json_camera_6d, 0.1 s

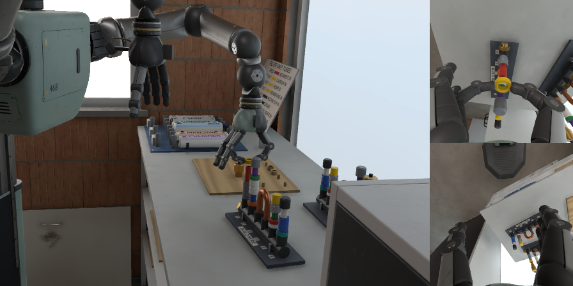R -149 -84 1075, -4 96 27, 20 -25 95, 126, tips 0 -75 145, 23 74 147, 0 74 147, -23 74 147. L 91 54 1332, -3 99 12, 95 -1 30, 23, tips 0 23 128, 23 -83 142, 0 -17 131, -23 -83 143. Base. Camera 573, 4 -96 -27
{"right": {"position": [-0.149, -0.084, 1.075], "rotation": [-0.979, -0.096, 0.182, 0.201, -0.252, 0.947], "gripper": 0.126, "thumb": [0.000, -0.075, 0.145], "index": [0.023, 0.074, 0.147], "middle": [0.000, 0.074, 0.147], "ring": [-0.023, 0.074, 0.147]}, "left": {"position": [0.091, 0.054, 1.332], "rotation": [-0.302, -0.126, 0.945, 0.953, -0.013, 0.302], "gripper": 0.023, "thumb": [0.000, 0.023, 0.128], "index": [0.023, -0.083, 0.142], "middle": [0.000, -0.017, 0.131], "ring": [-0.023, -0.083, 0.143]}, "base": [0.000, 0.000, 0.000]}

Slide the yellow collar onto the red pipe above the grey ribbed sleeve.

{"right": {"position": [-0.149, -0.084, 1.075], "rotation": [-0.979, -0.096, 0.182, 0.201, -0.251, 0.947], "gripper": 0.126, "thumb": [0.000, -0.075, 0.145], "index": [0.023, 0.074, 0.147], "middle": [0.000, 0.074, 0.147], "ring": [-0.023, 0.074, 0.147]}, "left": {"position": [0.090, 0.063, 1.336], "rotation": [-0.300, -0.124, 0.946, 0.954, -0.024, 0.299], "gripper": 0.007, "thumb": [0.000, 0.020, 0.127], "index": [0.023, -0.083, 0.142], "middle": [0.000, -0.012, 0.128], "ring": [-0.023, -0.083, 0.143]}, "base": [0.000, 0.000, 0.000]}
